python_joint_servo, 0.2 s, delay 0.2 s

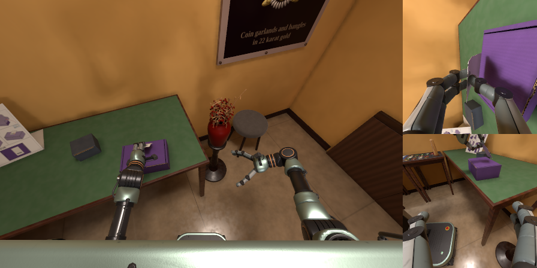R joints 9 18 68 82 -91 -14, 447 -168 120, 0 91 -42, 100 0 0, 126, tips 0 -83 141, 12 82 142, -12 82 142. L joints -17 2 111 -19 -34 24, 525 289 178, 86 19 -47, -46 -10 -88, 0, tips 0 5 144, 12 -8 146, -12 -8 146. Torso joints 883. Base. Head 0 53. Camera 127 0 817, 60 0 -80, 0 -100 0
right.servo_j([0.155, 0.308, 1.185, 1.430, -1.587, -0.242])
right.gripper.move(0.126)
right.move_thumb(0.000, -0.083, 0.141)
right.move_index(0.012, 0.082, 0.142)
right.move_middle(-0.012, 0.082, 0.142)
left.servo_j([-0.301, 0.035, 1.937, -0.326, -0.590, 0.415])
left.gripper.move(0.000)
left.move_thumb(0.000, 0.005, 0.144)
left.move_index(0.012, -0.008, 0.146)
left.move_middle(-0.012, -0.008, 0.146)
torso.move(0.883)
base.move(0.000, 0.000, 0.000)
head.move(0.001, 0.924)

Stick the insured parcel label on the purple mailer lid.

right.move_thumb(0.000, -0.084, 0.141)
left.servo_j([-0.298, 0.037, 1.935, -0.324, -0.593, 0.414])
left.move_thumb(0.000, -0.003, 0.140)
left.move_index(0.012, 0.001, 0.142)
left.move_middle(-0.012, 0.001, 0.143)
